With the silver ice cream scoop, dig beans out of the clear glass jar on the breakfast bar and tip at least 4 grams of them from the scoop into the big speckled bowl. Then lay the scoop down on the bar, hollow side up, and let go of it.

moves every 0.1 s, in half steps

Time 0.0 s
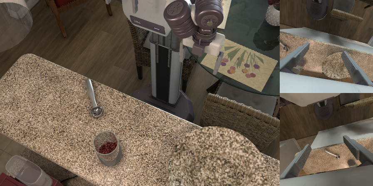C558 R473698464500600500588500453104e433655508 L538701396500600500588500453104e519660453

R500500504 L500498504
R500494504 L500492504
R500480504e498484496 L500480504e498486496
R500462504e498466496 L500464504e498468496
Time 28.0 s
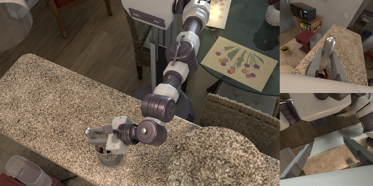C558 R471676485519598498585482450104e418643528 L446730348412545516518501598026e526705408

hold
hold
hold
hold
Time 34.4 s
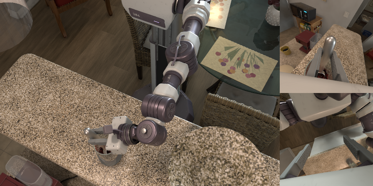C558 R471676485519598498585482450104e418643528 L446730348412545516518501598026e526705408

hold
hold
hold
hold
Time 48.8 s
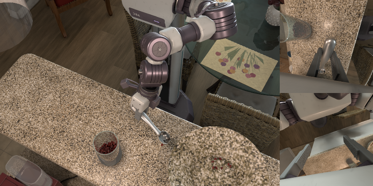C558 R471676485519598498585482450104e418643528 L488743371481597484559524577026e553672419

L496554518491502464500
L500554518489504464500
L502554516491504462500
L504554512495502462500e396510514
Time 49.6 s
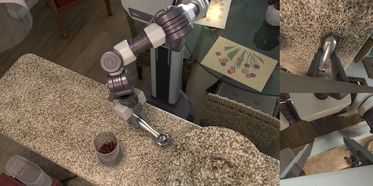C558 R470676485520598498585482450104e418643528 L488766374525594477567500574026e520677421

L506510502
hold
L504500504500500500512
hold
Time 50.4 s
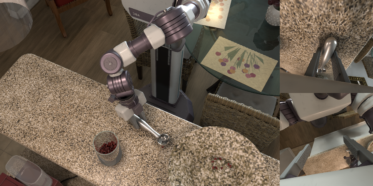C558 R470676485520598498585482450104e418643528 L488767374526594477567500575034e519678421

hold
hold
L502498502502500502504
L500498504510500510500
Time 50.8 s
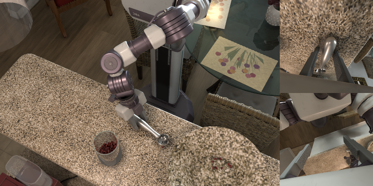C558 R470676485520598498585482450104e418643528 L488766375524595479567500574042e519678421

L498498506516500518500
L498500506520500524500
L498500506524500528500
L498502508526500528500
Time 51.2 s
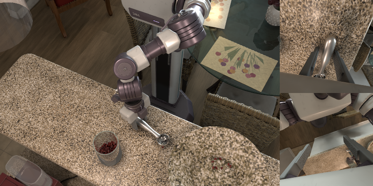C558 R470676485520598498585482450104e418643528 L487767375506600494567500575042e529679417

L496500508524500524500
L498500506512500514500
hold
hold
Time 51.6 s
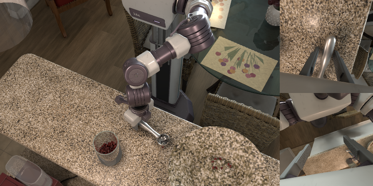C558 R471676485519598498585482450104e418643528 L487767376497600502567500574042e535681414

hold
hold
hold
L500498500
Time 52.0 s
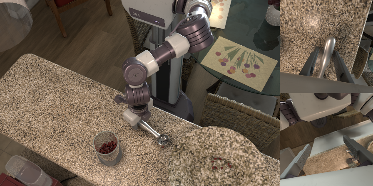C558 R471676485519598498585482450104e418643528 L486767376497600502567500574042e535681414

L500498498
hold
hold
hold
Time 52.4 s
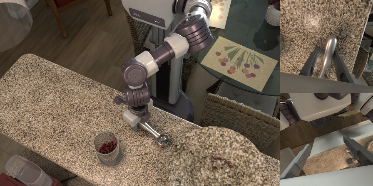C558 R471676485519598498585482450104e418643528 L486767375497600502567500574042e534681414

hold
hold
hold
hold
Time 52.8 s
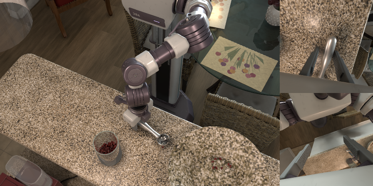C558 R471676485519598498585482450104e418643528 L486767375497600502567500574042e534681414

hold
hold
hold
hold
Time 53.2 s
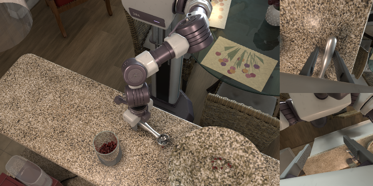C558 R471676485519598498585482450104e418643528 L486767375497600502567500575042e534681414

hold
hold
hold
hold
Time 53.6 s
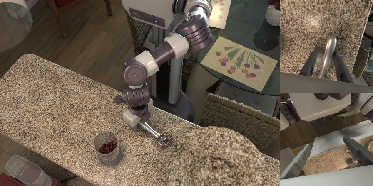C558 R471676485519598498585482450104e418643528 L486767375497600502567500574042e534681414

hold
hold
hold
hold
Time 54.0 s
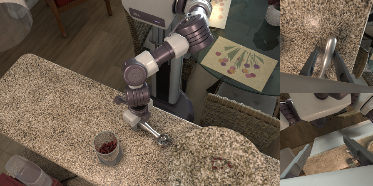C558 R471676485519598498585482450104e418643528 L486767375497600502567500574042e534681414

hold
hold
hold
hold
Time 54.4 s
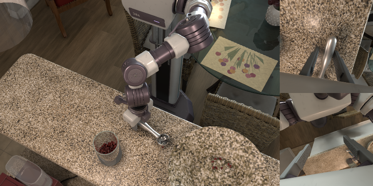C558 R471676485519598498585482450104e418643528 L486767375497600502567500574042e534681414

hold
hold
hold
hold
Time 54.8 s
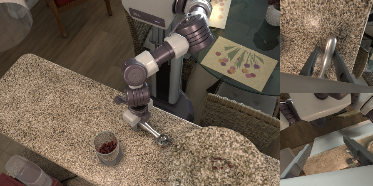C558 R471676485519598498585482450104e418643528 L486767375497600502567500574042e534681414

hold
hold
hold
hold
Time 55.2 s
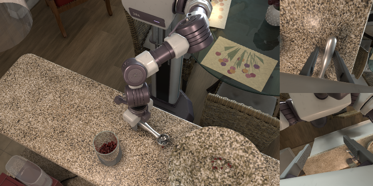C558 R471676485519598498585482450104e418643528 L486767375497600502567500574042e534681414

hold
hold
hold
hold
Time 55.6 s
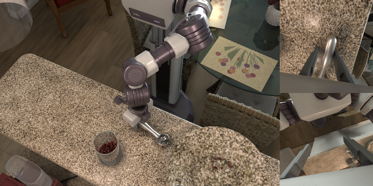C558 R471676485519598498585482450104e418643528 L486767375497600502567500574042e534681414

hold
hold
hold
hold
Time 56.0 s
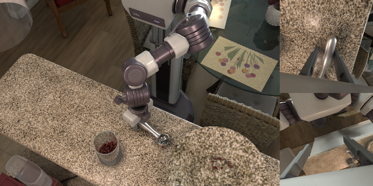C558 R471676485519598498585482450104e418643528 L486767375497600502567500574042e534681414

hold
hold
hold
hold
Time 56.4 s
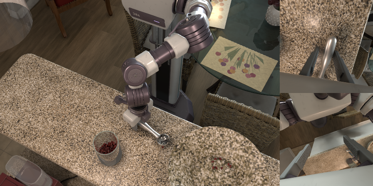C558 R471676485519598498585482450104e418643528 L486767375497600502567500574042e534681414

hold
hold
hold
hold
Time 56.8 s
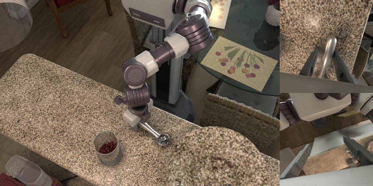C558 R471676485519598498585482450104e418643528 L486767375497600502567500574042e534681414

hold
hold
hold
hold
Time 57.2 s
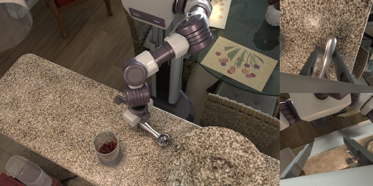C558 R471676485519598498585482450104e418643528 L486767375497600502567500574042e534681414

hold
hold
hold
hold
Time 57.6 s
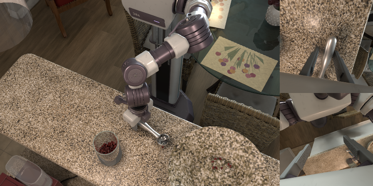C558 R471676485519598498585482450104e418643528 L486767375497600502567500574042e534681414

hold
hold
hold
hold
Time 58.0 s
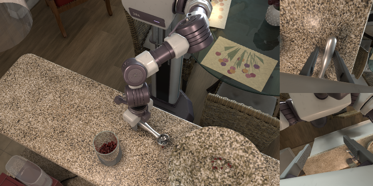C558 R471676485519598498585482450104e418643528 L486767375497600502567500574042e534681414

hold
hold
hold
hold
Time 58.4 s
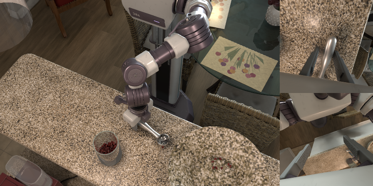C558 R471676485519598498585482450104e418643528 L486767375497600502567500574042e534681414

hold
hold
hold
hold
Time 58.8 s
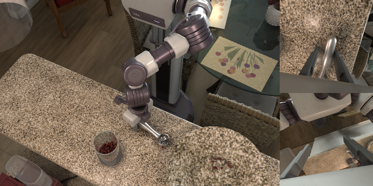C558 R471676485519598498585482450104e418643528 L486767375497600502567500574042e534681414

hold
hold
hold
hold
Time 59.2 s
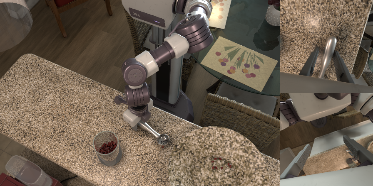C558 R471676485519598498585482450104e418643528 L486767375497600502567500574042e534681414

hold
hold
hold
hold
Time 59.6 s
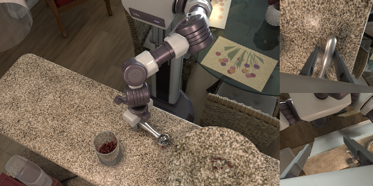C558 R471676485519598498585482450104e418643528 L486767375497600502567500574042e534681414

hold
hold
hold
hold
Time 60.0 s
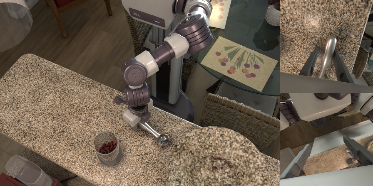C558 R471676485519598498585482450104e418643528 L486767375497600502567500574042e534681414

hold
hold
hold
hold
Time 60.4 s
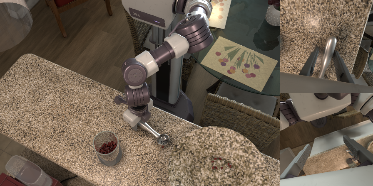C558 R471676485519598498585482450104e418643528 L486767375497600502567500574042e534681414

hold
L504500506502498500500
L506500508502498500491
L506500508
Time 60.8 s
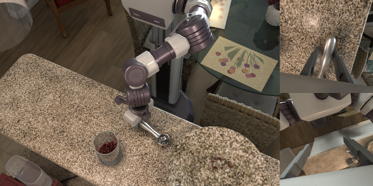C558 R471676485520598498585482450104e418643528 L487767376497600503566500575037e535682414

hold
hold
hold
L500500502500500500467
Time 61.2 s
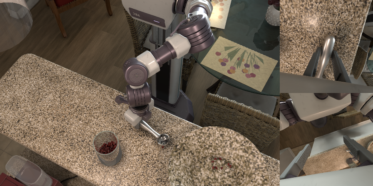C558 R471676485519598498585482450104e418643528 L487767376497600503566500575032e536681414

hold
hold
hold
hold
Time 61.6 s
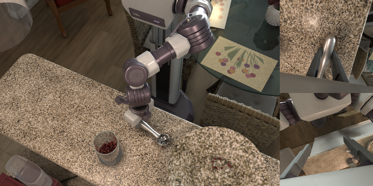C558 R471676485519598498585482450104e418643528 L487767376497600503566500575026e535682414

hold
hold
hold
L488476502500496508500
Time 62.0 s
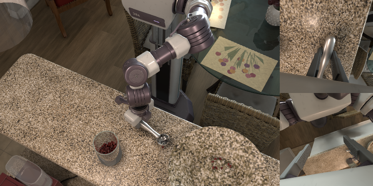C558 R471676485519598498585482450104e418643528 L487767376497600503566500575026e535682414

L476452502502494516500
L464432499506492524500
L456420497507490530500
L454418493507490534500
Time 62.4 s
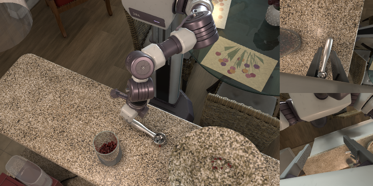C558 R471676485519598498585482450104e418643528 L478752375477597506560509580024e539678415

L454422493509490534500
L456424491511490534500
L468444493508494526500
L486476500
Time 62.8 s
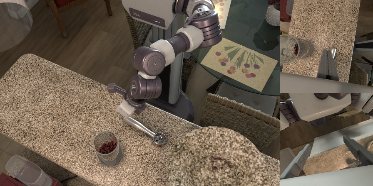C558 R471676485519598498585482450104e418643528 L470738373457590510553516584000e542678415

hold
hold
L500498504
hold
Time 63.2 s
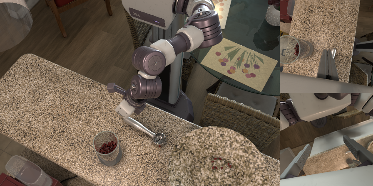C558 R471676485519598498585482450104e418643528 L470738373457590510553516584000e542678415

hold
L510504506498500492540
L520512508496500482540
L526520510494502474540
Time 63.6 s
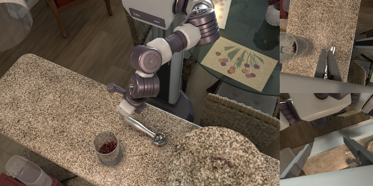C558 R471676485519598498585482450104e418643528 L473740373465593509554512583011e540676416

L532528511493502468540
L534540511493502466532
L534552511493502466500
L530560507492502472500
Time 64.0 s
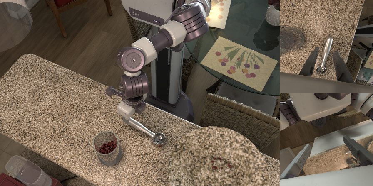C558 R470676485520598498585482450104e418643528 L479750375489599504557503582047e531674419

L524560506494502480500
L516546504498502488500
L508528504
L504514504500500498500
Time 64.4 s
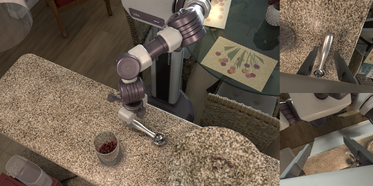C558 R471676485519598498585482450104e418643528 L482759375497600502558500581048e529678418

hold
hold
hold
L496510504498498500500
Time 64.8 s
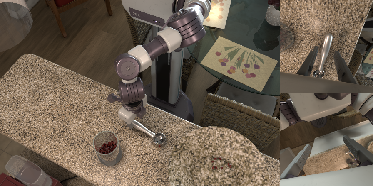C558 R471676485519598498585482450104e418643528 L482759375497600502558500581048e528678417

L494522504
L496530502
L498528502500500502487
L500522504
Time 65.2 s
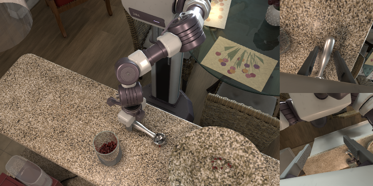C558 R470676485520598498585482450104e418643528 L481766375497600502558500582043e529681416

L504512504
hold
L502500504
hold
